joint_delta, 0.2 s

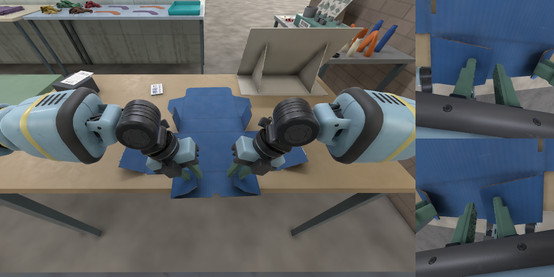R joints 119 43 -95 121 91 -63 75, 426 -80 864, -1 39 -92, 3 -92 -39, 25. L joints 118 36 -94 120 88 -63 84, 421 41 864, 0 -40 -92, 2 -92 40, 26. Torso joints 360. Base. Head 0 49. Camera 209 0 1258, 66 0 -75, 0 -100 0

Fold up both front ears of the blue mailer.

R483509500502491522491501 L485507499504482522497501 B500500500 E500500
